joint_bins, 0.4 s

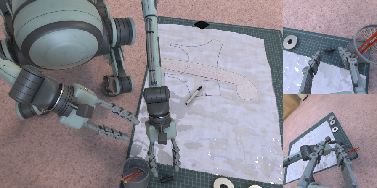R joints 15 10 -34 86 -129 55 3, 538 96 295, 26 73 -63, 43 -68 -60, 34. L joints 11 12 -25 53 5 -25 19, 578 206 53, 57 -4 -82, -8 -100 0, 56. Torso joints 20. Camera 860 14 850, -58 21 -79, 33 95 2

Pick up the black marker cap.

128 128 128 128 128 128 128 76 150 122 116 83 145 153 115 36 128
